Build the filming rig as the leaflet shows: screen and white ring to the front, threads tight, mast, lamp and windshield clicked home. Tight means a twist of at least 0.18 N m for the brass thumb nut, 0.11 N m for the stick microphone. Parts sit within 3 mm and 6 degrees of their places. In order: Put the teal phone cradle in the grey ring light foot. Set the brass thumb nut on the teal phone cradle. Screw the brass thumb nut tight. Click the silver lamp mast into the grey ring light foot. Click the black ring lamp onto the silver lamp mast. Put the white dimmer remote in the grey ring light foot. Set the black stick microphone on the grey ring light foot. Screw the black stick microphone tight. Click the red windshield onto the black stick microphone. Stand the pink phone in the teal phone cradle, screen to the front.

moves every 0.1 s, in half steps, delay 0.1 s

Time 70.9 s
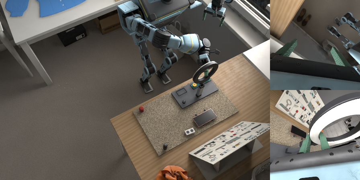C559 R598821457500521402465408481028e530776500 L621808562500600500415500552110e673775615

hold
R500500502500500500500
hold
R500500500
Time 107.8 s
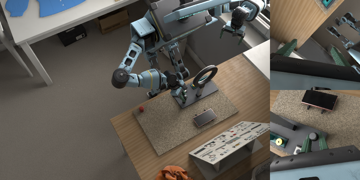C559 R568860441545582464440498420023e472798444 L643808521500600500414500552110e694776573

R498502493500592498500e600520469
R496504493500602498500
R495504495500608498500
R495502497500580498500e584522493
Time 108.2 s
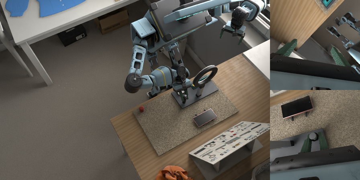C559 R567860440511581443402498479023e496804439 L643808521500600500414500552110e694776573

R497502497500534498500
hold
hold
R500500500500500500500
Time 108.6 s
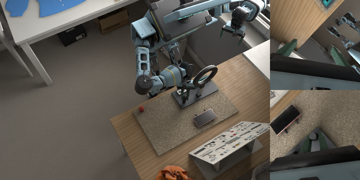C559 R567860440496581442400498504023e501805438 L643808521500600500414500552110e694776573

hold
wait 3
R500500500500500500515
R500500500500500500512
hold
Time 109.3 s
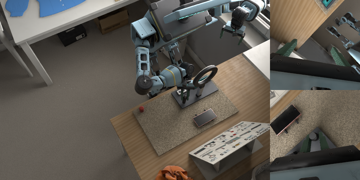C559 R567860440496581442400498504035e501805438 L643808521500600500414500552110e694776573

hold
R500502498500474500500
R503502497500428500500
R502500499500402500500e383474515
